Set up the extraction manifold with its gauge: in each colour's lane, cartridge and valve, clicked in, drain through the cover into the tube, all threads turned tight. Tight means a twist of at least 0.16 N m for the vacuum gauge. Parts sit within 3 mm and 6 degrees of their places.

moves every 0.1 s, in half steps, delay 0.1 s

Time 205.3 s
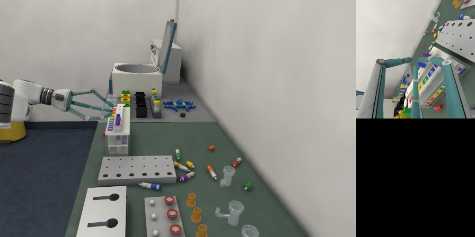C523 R441586457594527521472596502020t500482698i514508698m486508698e404544358

R606480393515492574500e628430329
R610480390515494580500e609422319
R612482390513496581500
R614482390510498583500
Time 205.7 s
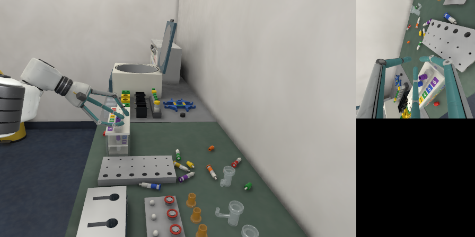C523 R458586440574561529435576507028t500480700i517510699m483510699e426533331

R614484390508500583500
R614492392504502583500
R612506398503502581500
R596524412500502570500
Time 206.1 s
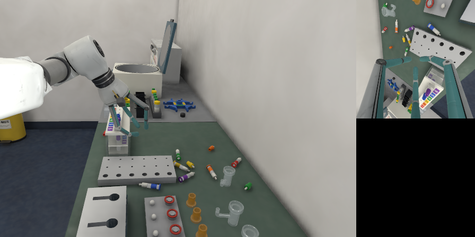C523 R476586421537587533407536510028t500480700i517510700m483510699e435520306

R575542430499502556500
R549556450498502542500
R531566465497502528500
R518576474498500518500
